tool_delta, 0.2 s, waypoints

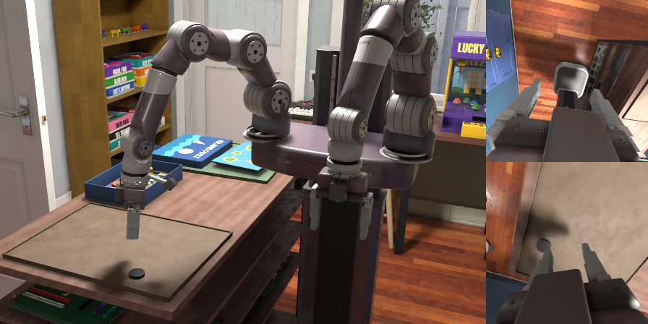R -266 634 1251, -10 99 -1, -17 -1 99, 55. L 210 524 1052, 0 100 0, -92 0 39, 94. Base. Camera 738, 1 34 94, 100 -2 0

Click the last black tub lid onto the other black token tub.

R497447513501500499500 L500500500500500500500 B500500500
